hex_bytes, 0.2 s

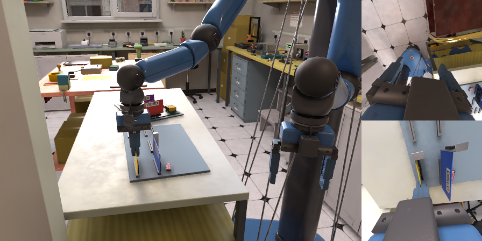R -138 399 769, 0 100 0, 97 0 23, 1. L 253 343 525, -1 100 -1, -98 -1 21, 94. Base. Camera 477, 0 37 93, 100 0 0

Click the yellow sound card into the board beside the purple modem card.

7FE7FE79F800800800FFF800800800800800800000800800800
